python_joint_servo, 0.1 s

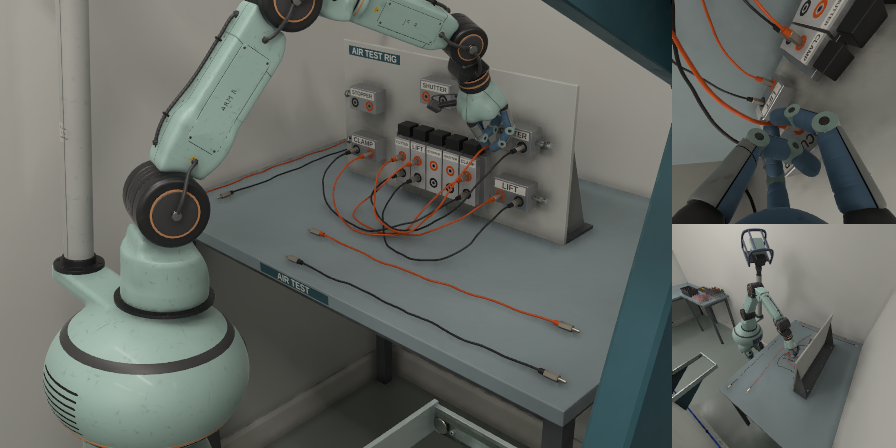R joints 17 23 83 15 41 -27, 611 -152 203, 43 1 -90, 90 2 43, 22, tips 0 27 99, 8 -13 137, -8 -12 137. Torso joints 249. Base. Camera -643 -1115 778, 59 68 -43, 74 -67 -4
arm.servo_j([0.299, 0.407, 1.449, 0.268, 0.723, -0.475])
arm.gripper.move(0.022)
arm.move_thumb(0.000, 0.027, 0.099)
arm.move_index(0.008, -0.013, 0.137)
arm.move_middle(-0.008, -0.012, 0.137)
torso.move(0.249)
base.move(0.000, 0.000, 0.000)

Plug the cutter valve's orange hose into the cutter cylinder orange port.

arm.servo_j([0.294, 0.428, 1.417, 0.264, 0.723, -0.466])
arm.gripper.move(0.007)
arm.move_index(-0.003, 0.000, 0.137)
arm.move_middle(0.001, -0.001, 0.138)
